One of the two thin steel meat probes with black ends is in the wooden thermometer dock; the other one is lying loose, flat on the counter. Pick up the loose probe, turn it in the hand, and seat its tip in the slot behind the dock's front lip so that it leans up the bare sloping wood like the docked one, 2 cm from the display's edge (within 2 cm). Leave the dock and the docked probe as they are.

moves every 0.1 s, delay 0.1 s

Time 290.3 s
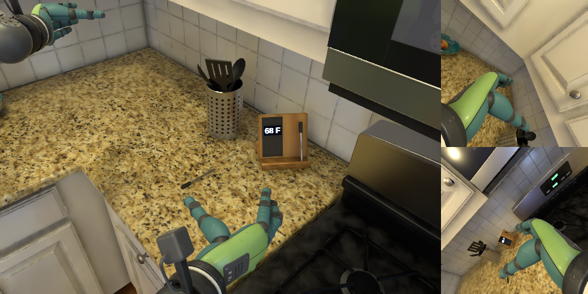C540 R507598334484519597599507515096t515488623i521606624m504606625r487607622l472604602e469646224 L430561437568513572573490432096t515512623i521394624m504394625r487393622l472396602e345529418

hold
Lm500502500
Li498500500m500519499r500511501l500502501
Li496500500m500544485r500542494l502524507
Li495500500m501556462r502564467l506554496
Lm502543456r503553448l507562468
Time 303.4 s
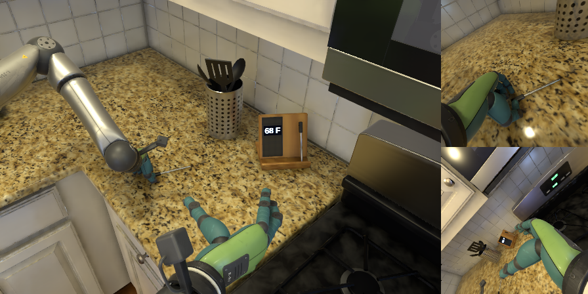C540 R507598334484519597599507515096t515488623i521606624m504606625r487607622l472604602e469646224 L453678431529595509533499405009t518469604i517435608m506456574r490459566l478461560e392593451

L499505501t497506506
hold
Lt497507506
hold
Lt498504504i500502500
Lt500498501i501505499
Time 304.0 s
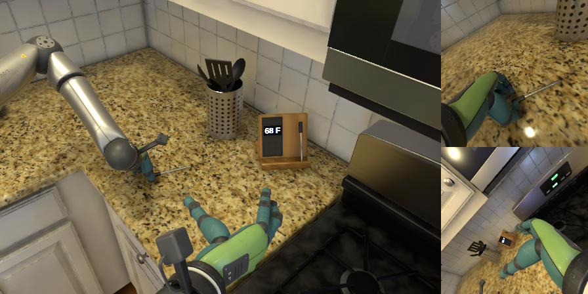C540 R507598334484519597599507515096t515488623i521606624m504606625r487607622l472604602e469646224 L453677431529595509533499406009t517470606i517435608m506456574r490459566l478461560e391593451

Lt500497501i501506500
Lt500497501i501505500
Lt500498501i500505500
Li500505500
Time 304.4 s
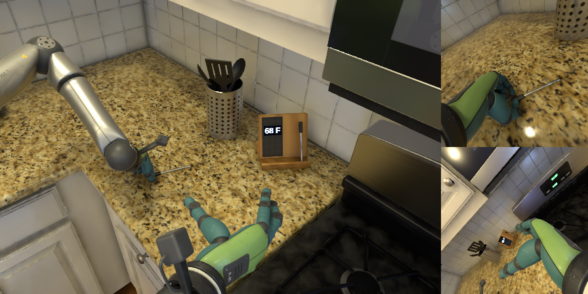C540 R507598334484519597599507515096t515488623i521606624m504606625r487607622l472604602e469646224 L453678431528595509533499405002t518465604i518441608m506456574r490459566l478461560e392593451

Lt499500502i500505500
Lt499500503i501505500
Lt499499503i500500499
Lt499498502i500500499
Lt499498502
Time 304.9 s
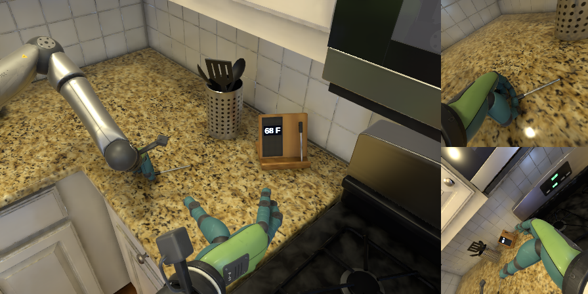C540 R507598334484519597599507515096t515488623i521606624m504606625r487607622l472604602e469646224 L453678431528595509533500406000t519463604i519444609m506456574r490459566l478461560e392593451

hold
Lt499499503
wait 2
Lt499500503
Lt499500503
hold
Lt498500503
Lt499503502i501502499
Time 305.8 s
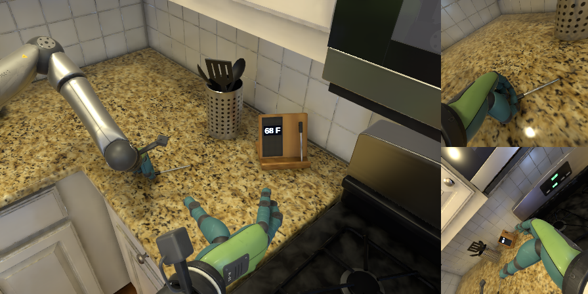C540 R507598334484519597599507515096t515488623i521606624m504606625r487607622l472604602e469646224 L453678431528595510533500406000t519457604i519444608m506456574r490459566l478461560e392593451

Lt499501501i501504498m500501498r500500498l501500498
Lm500500497r500500497
Li500504498l501500497
Lm500500497r500500497
Lm500500497r500500497l500500498
Lm500500497l500500498
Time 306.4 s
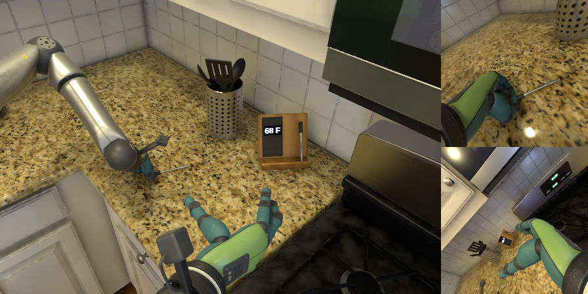C540 R507598334484519597599507515096t515488623i521606624m504606625r487607622l472604602e469646224 L453678431528595510533500406000t519457603i519444608m507456570r490460562l479460557e392593451

Lm500500497r500500497l500500498
hold
L499500500t499503502i500501499m500500499r500500499
L500496500t499509503i500496500m500501503r500500502l500500502
L501494500t499512502i499491500m500502505r499500506l500501504
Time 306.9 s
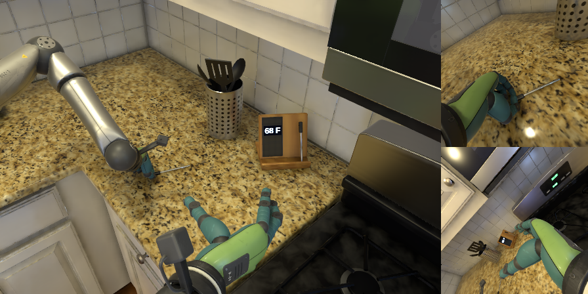C540 R507598334484519597599507515096t515488623i521606624m504606625r487607622l472604602e469646224 L453678431528596509533500406000t519457604i519445608m507456567r491460559l479460554e392593451

L500495500t499512503i499490501l500501503
Li499493500m500499505l500501502
L500499500t499504500r500500502l500500502
hold
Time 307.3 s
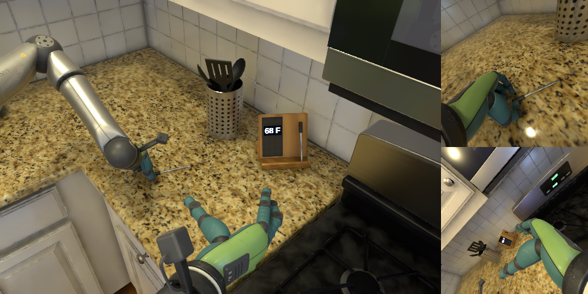C540 R507598334484519597599507515096t515488623i521606624m504606625r487607622l472604602e469646224 L453676431528596509533500406009t518470607i518435608m507458572r490460565l479461558e391592451

hold
hold
L501504500500499500500
L502509500500498500500
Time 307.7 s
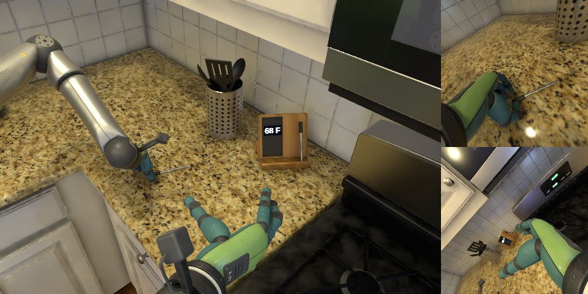C540 R507598334484519597599507515096t515488623i521606624m504606625r487607622l472604602e469646224 L453676431528596510533500406012t517472606i518434608m507456574r490460566l478461559e391592451

L501511500
L500510500
hold
hold
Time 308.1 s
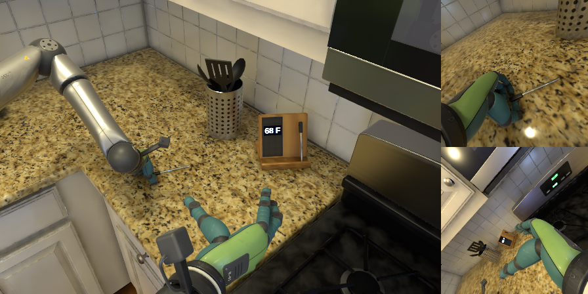C540 R507598334484519597599507515096t515488623i521606624m504606625r487607622l472604602e469646224 L453680431528595510535500406011t517471605i518434607m507456574r490460566l478461559e393594450

Lt501500502
hold
Lt501498502i500502501
Lt500496501i500504501
L500504501i500505500
Li501505500
Li501505500
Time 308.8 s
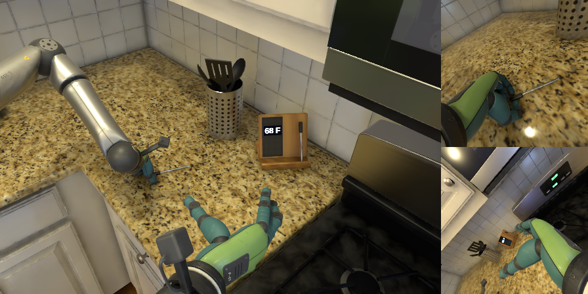C540 R507598334484519597599507515096t515488623i521606624m504606625r487607622l472604602e469646224 L453680431528595510534500406008t518469606i518437608m507456574r490460566l478461559e393594450

Lt500498500i501505500
Lt500497500i500505500
Li500505500
Lt500496501
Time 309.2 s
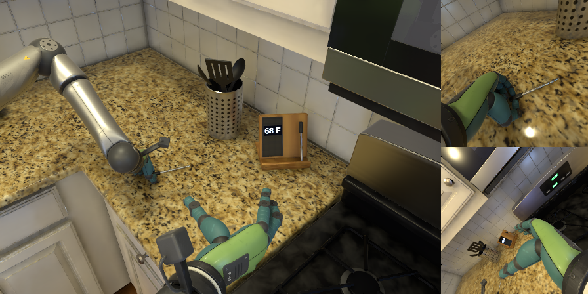C540 R507598334484519597599507515096t515488623i521606624m504606625r487607622l472604602e469646224 L453680431528595510535500406003t518468606i519443607m507456574r490460566l478461559e393594450

Lt500499500i500501500m500500499r500500499
Lt500497498i501502498m500500497r500500497l501499498
hold
Lt500497499i501504499m500500497r500500497l501499497
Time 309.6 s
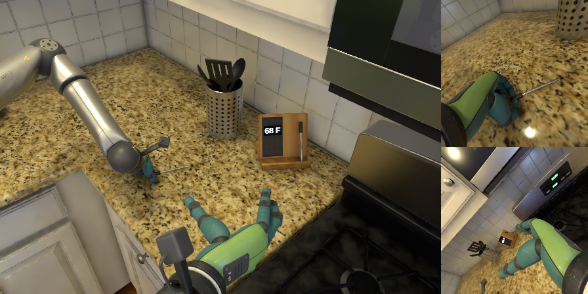C540 R507598334484519597599507515096t515488623i521606624m504606625r487607622l472604602e469646224 L453680431528596510535500406002t518466606i519444607m507456573r490460565l478461559e393594450

Lm500500497r500500497
hold
Li500504499m500500497r500500497l500500498
hold
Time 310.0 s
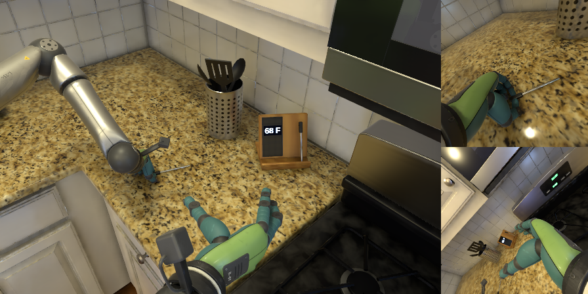C540 R507598334484519597599507515096t515488623i521606624m504606625r487607622l472604602e469646224 L453680431528596510535500406001t518466606i519444607m507456569r490460562l479460556e393594450

L501502500m500500497r500499497l500500498
L503495501m500500497l500499498
L508487501500502501500
L515482503499507504500r500499499
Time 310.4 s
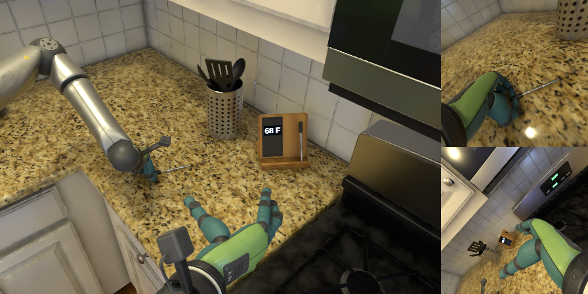C540 R507598334484519597599507515096t515488623i521606624m504606625r487607622l472604602e469646224 L454678431527596510534500406001t518466606i518443608m507456566r490459559l478460553e393594450

L522482504498513507500t500499500i501503499r500499500
L527484506498516508500m500500502r500499501l500500501
L528488506499516509500
L529490506499515509500r500500502
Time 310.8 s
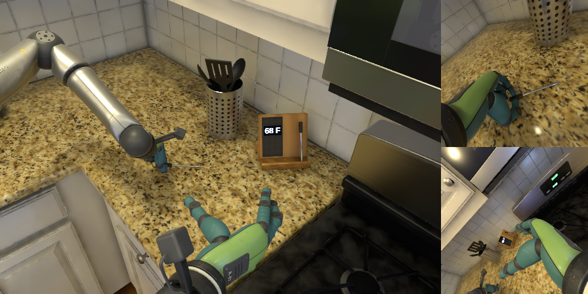C540 R507598334484519597599507515096t515488623i521606624m504606625r487607622l472604602e469646224 L464671433519598503516500401001t518466606i519444608m507456566r490458559l478459553e394589449

L531491506500516508500e516489492
L531492506501516508500
L531492506501516509500
L530492506501516508500
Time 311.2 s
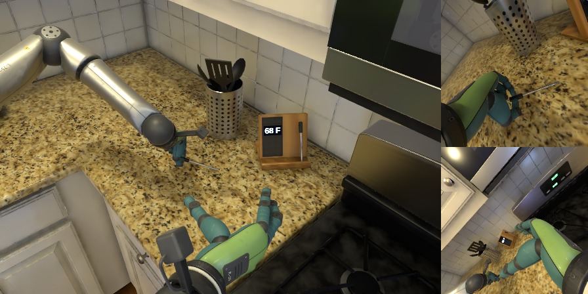C540 R507598334484519597599507515096t515488623i521606624m504606625r487607622l472604602e469646224 L478667436504600500488501401001t518466607i519444608m507456567r490458560l478459554e403584445

L529492505502516508500
L528493505503515508500
L529493505504516508500
L527493505504516507500
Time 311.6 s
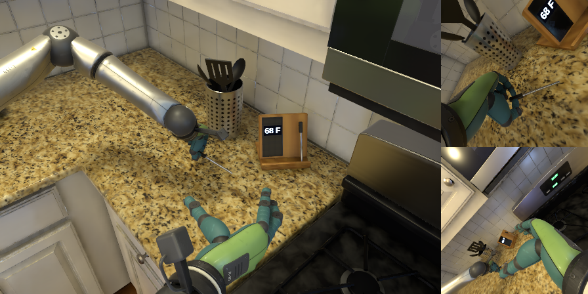C540 R507598334484519597599507515096t515488623i521606624m504606625r487607622l472604602e469646224 L491664439491599505464501407001t518466607i519444608m507456567r490458560l478459554e411583440

L526492505505516507500
L526492505505516507500t500498499i500503498m500500501l501501501
L524493504505515506500r500500499l501500500
L524492504506516505500t500496498i501505497m500500499
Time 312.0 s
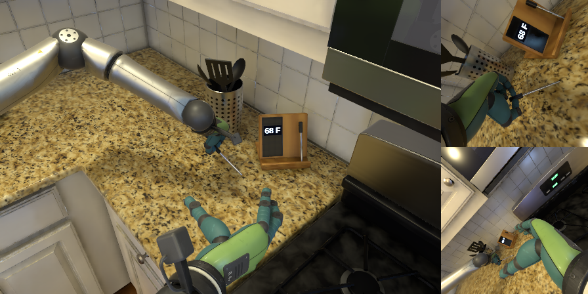C540 R507598334484519597599507515096t515488623i521606624m504606625r487607622l472604602e469646224 L500661441483598514445502416001t518466606i519444608m507456567r490458560l479460554e416582436

L523491504507516505500r500500498l500499499
L522491504507515505500i501505498m500500498l500500498
L521491503507515505500m500500498r499499498
L521491503508516505500l500500499
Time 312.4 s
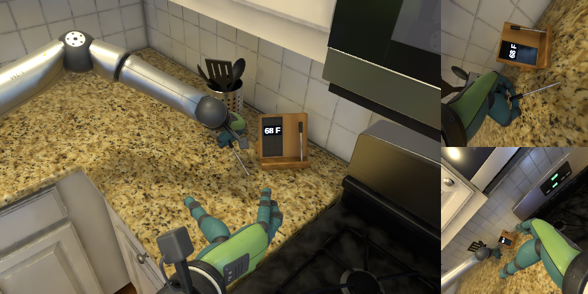C540 R507598334484519597599507515096t515488623i521606624m504606625r487607622l472604602e469646224 L510657443480594528427504432001t518466606i519444608m507456566r490458559l479459553e422582431

L520491503508516504500
L520490503508516503500
L520490504509516502500e503504498
L519490504509516502500e502505499
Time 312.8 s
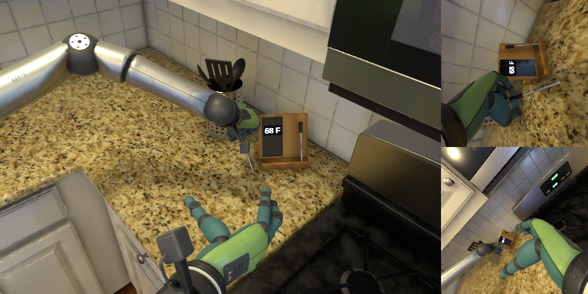C540 R507598334484519597599507515096t515488623i521606624m504606625r487607622l472604602e469646224 L519652445483588544412507452001t518466606i519444608m507456565r490458558l478459552e426582427

L518491504509516502500
L520489503509516500500
L520490504509515500500
L520490506509515500500
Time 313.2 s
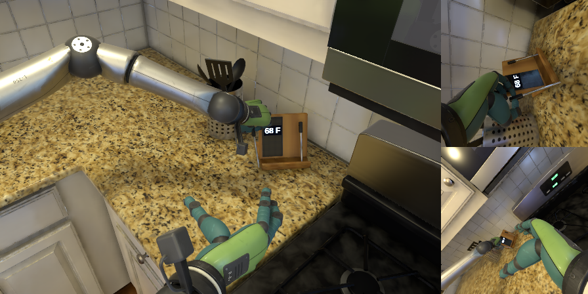C540 R507598334484519597599507515096t515488623i521606624m504606625r487607622l472604602e469646224 L528648448493581558403510476001t518466606i519444608m507456565r489458558l478459552e427583426

L521491505509516499500
L524492506509516498500
L527493507509516497500
L532495509508515497500
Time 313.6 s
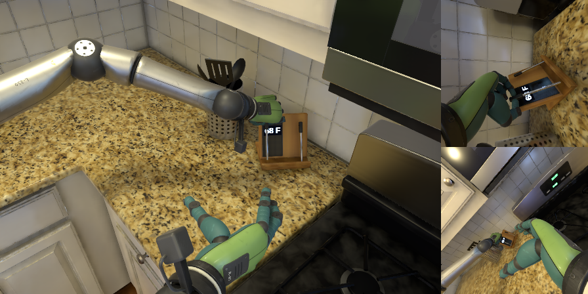C540 R507598334484519597599507515096t515488623i521606624m504606625r487607622l472604602e469646224 L540643451512571570401513503001t518466606i519444608m507456565r489458558l478459552e430585424

L534497510508514497500
L529499508506511497500
L520500506504507497500
L513501505502504498500
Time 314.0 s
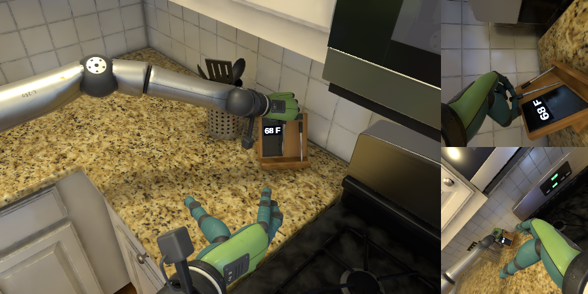C540 R507598334484519597599507515096t515488623i521606624m504606625r487607622l472604602e469646224 L552642455525564573403515520001t518466606i519444608m507456565r489458558l478459552e435590419

L509501503501503499500
L505501502t500498499i500503498m500500501r500500501
L502500501m500500502r500501502l501500501
Ll501501502
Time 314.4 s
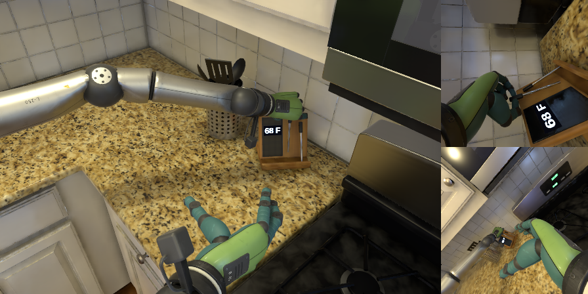C540 R507598334484519597599507515096t515488623i521606624m504606625r487607622l472604602e469646224 L555642456528562573404516523001t518466606i519444608m507456565r490458558l478459552e437595415

Lm500500502
hold
hold
L500506500497501499500
L500511500495501497500
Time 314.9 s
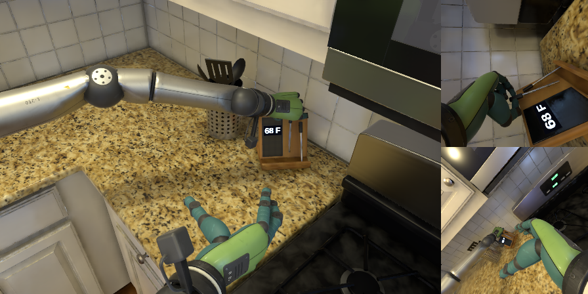C540 R507598334484519597599507515096t515488623i521606624m504606625r487607622l472604602e469646224 L556643456528563573404516523001t518466606i518444608m507456567r490459560l479460554e438595415

L500513501495501497500
L500510500495502498500
L499510501495501498500
L499509502496501498500
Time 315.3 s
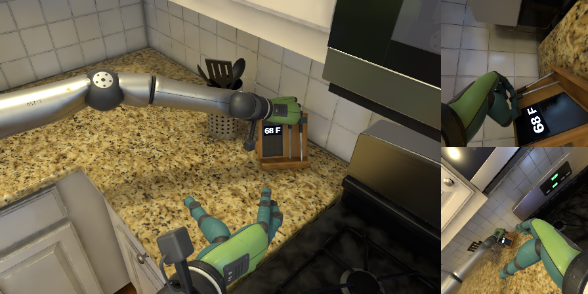C540 R507598334484519597599507515096t515488623i521606624m504606625r487607622l472604602e469646224 L556648456533567566405522524001t518466606i518444608m507456567r490459560l479460554e437599416

L500508502497501499500
L500506502498501499500
L500504501
L500501501499500499500
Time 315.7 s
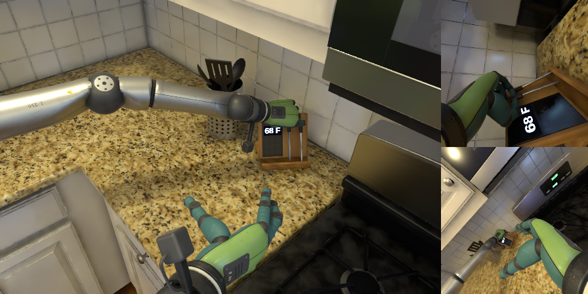C540 R507598334484519597599507515096t515488623i521606624m504606625r487607622l472604602e469646224 L556651457535569564406525524001t518466606i518444608m507456567r490459560l479460554e436600417

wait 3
Lt500499500i500501500
Lt500501500i500499500
Lt500502500
Lt500503500i500498499
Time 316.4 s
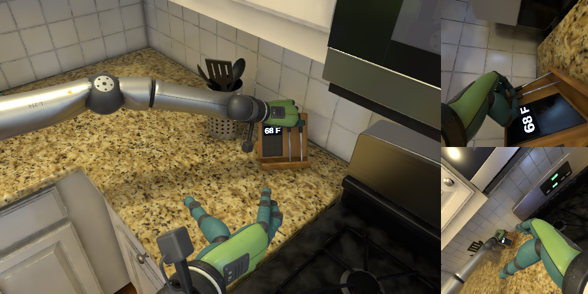C540 R507598334484519597599507515096t515488623i521606624m504606625r487607622l472604602e469646224 L556651457535569563406525524002t518466607i518443609m507456567r490459560l479460554e436601417

Lt500503500i500497500
Lt500506501i499493499m500500501r500500501l500500501
Li499494500m500500504r500500502l500500502
L499501501t499506501m500500505r500500503
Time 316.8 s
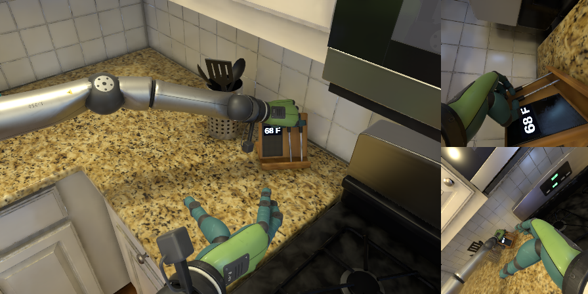C540 R507598334484519597599507515096t515488623i521606624m504606625r487607622l472604602e469646224 L556651456535569563406525524006t518469606i518440608m507456568r490459560l479460554e436601417

Lt499504500i500499500m499500505r500500503l500500502
Ll500500502
Lr500500502
Lm500500501l500500502
